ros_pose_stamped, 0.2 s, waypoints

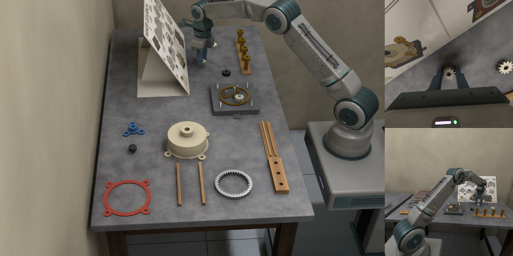R 529 -442 14, 0 0 -100, -45 -89 0, 32. Base. Camera 657 1277 1161, -4 -75 -66, -100 5 0
pose: {position: {x: 0.5291, y: -0.4415, z: 0.0141}, orientation: {x: 0.973, y: -0.229, z: 0.000, w: 0.002}}
gripper: {position: 0.0318}
base: {forward: 0.0000, left: 0.0000, turn_left: 0.000}

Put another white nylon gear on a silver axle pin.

pose: {position: {x: 0.5288, y: -0.4402, z: 0.0389}, orientation: {x: 0.973, y: -0.229, z: 0.000, w: 0.002}}
gripper: {position: 0.0005}
